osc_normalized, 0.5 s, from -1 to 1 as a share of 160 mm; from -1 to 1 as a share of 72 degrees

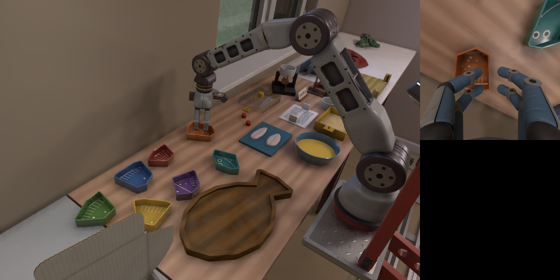R 911 45 83, 0 0 -100, -57 82 0, 27, tips 18 -21 146, 18 22 147, -18 22 147, -18 -21 147. Base. Camera 301 889 752, 45 -68 -58, -79 -60 8

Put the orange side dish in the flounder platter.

[0.027, 0.002, -0.177, 0.000, 0.000, 0.007, 0.75, 0.000, 0.030, -0.005, 0.000, -0.043, 0.000, 0.000, -0.043, 0.000, 0.000, 0.043, 0.000, 0.000, 0.000, 0.000]
